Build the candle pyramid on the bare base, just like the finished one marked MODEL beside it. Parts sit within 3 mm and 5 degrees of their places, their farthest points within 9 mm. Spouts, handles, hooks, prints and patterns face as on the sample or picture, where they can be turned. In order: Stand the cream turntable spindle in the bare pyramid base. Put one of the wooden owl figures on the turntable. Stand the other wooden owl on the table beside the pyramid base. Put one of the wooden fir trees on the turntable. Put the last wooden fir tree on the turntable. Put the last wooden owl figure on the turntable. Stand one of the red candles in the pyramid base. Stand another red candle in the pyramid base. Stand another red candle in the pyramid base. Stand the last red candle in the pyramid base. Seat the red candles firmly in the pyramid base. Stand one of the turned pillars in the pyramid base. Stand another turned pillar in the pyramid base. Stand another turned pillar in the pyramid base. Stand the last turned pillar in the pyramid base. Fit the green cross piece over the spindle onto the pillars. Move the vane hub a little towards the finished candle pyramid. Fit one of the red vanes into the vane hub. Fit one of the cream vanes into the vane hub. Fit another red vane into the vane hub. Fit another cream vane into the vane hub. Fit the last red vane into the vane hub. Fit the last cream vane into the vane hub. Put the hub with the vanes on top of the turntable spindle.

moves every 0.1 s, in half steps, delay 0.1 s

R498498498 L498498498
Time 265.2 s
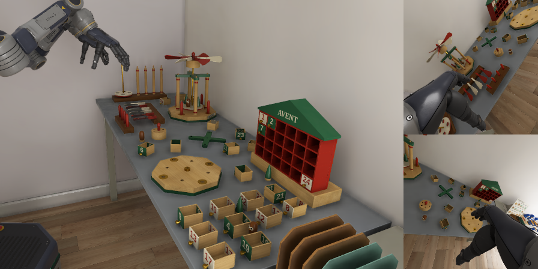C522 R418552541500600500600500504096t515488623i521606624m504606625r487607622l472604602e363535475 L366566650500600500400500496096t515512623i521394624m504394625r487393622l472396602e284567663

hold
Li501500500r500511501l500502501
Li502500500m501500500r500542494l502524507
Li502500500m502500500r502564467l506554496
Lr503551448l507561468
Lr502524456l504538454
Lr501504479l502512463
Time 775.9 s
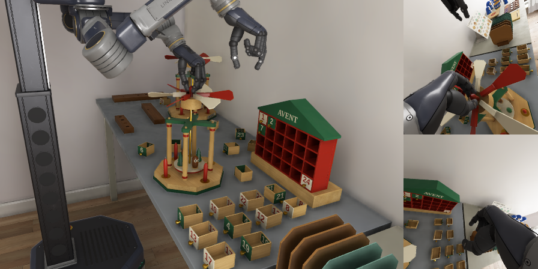C522 R530532457500600500600500493022t515521624i515573626m507543574r490540566l479539559e443527446 L493561507503600499409503542009t515466624i524441625m507442625r490457556l478458551e440514594

L494512500
L496504500t500492498i499505498m500503499
Lt500497500i500502500m500501500
Lt500501500i500499500m500499500
Lt500502500i500498500m500498500
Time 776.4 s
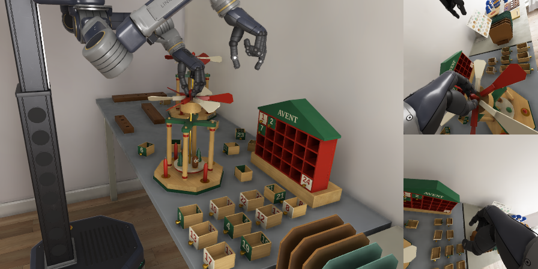C522 R530532457500600500600500493022t515521624i515573626m507543574r490540566l479539559e443527446 L493564506504600499409504542010t515467624i524441625m507442625r490457556l478458551e440514593

Lt500503500i500497500m500497500
Lt500504500i500496500m500496500
Lt500509500i500491500m500490500r500502504l501502502
Lt500507500l500501503
Lr500502507l501502506
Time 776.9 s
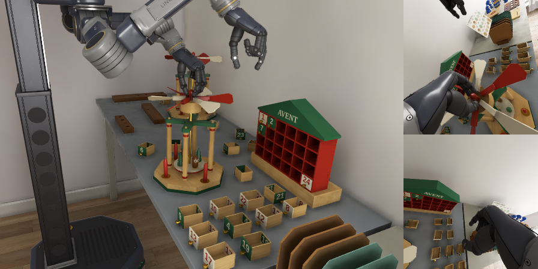C522 R531532457500600500600500493022t515521624i515573626m507543574r490540566l479539559e443527446 L493564506504600500409504542021t515472624i524435625m507436625r490457556l478459552e440514593

Lr500500504
Lr500500503l500500503
Lr500500502l500500502
Ll500500502
Lr500500502
L496496502
L496480502r500500502
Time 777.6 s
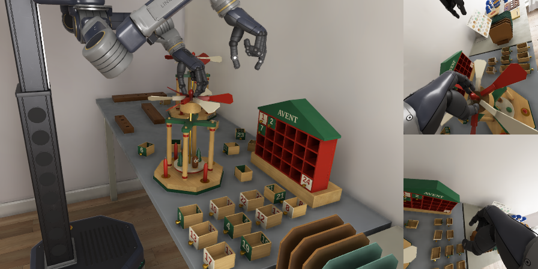C522 R530532457500600500600500493022t515521624i515573626m507543574r490540566l479539559e443527446 L493564506504600500409504542032t515477624i524430625m507430625r490459564l478461559e440514593

L496462502r500501501
L494460502
L494468502
L496482502
L498492502
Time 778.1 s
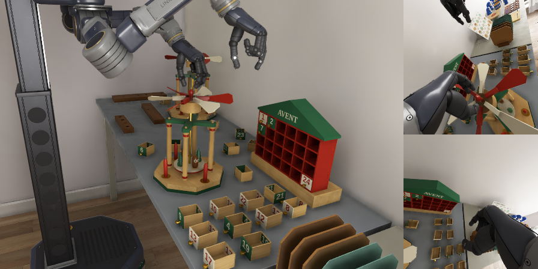C522 R530532457500600500600500493022t515521624i515573626m507543574r490540566l479539559e443527446 L492556507504600499409504542032t515477624i524430625m507430625r490460566l478461559e440511593

hold
hold
R494522500500492500500
R490548499500482500500
R488572497500474500500
